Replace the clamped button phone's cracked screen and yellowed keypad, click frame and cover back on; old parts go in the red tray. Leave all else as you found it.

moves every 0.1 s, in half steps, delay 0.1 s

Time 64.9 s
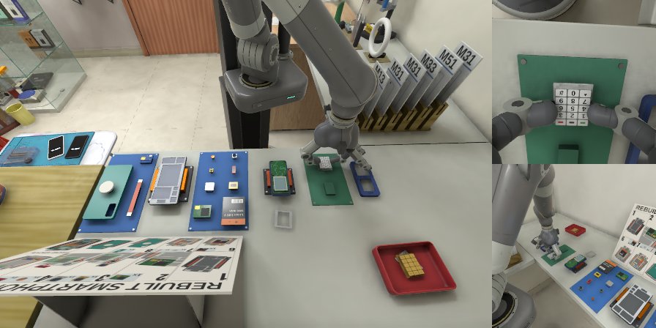C554 R554643354503600501600497501029t500471658i530619662m500523660r470619662e483514393

R500494500
R500490500
R500488500
R499486502
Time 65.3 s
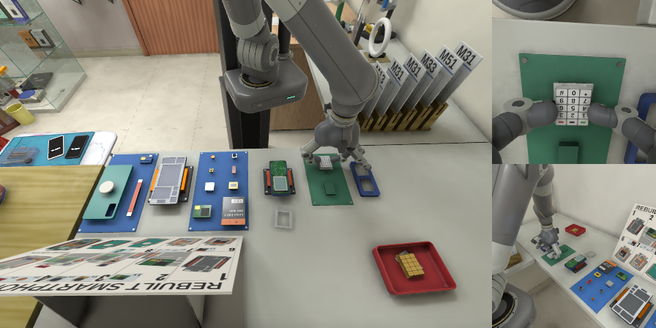C554 R554641354503600501600497501028t500472658i530617664m500523660r470617664e483514394

R500486500
R498490499
hold
R500500500
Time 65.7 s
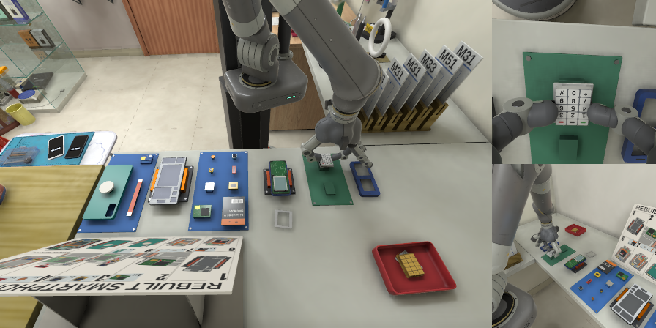C554 R554639354503600501600497501028t500472658i530616664m500523660r470616664e483513396

hold
R500498500
R500486500
R496474500
R470462494
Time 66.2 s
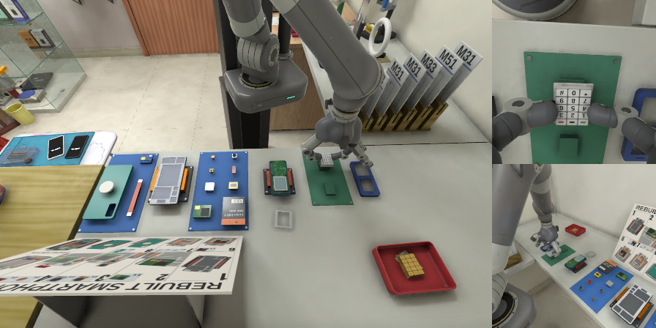C554 R554637354503600501600497501028t500472658i530616664m500523660r470616664e483512397

R442458488
R416472484e451494547
R402490482501500498500
R396502480
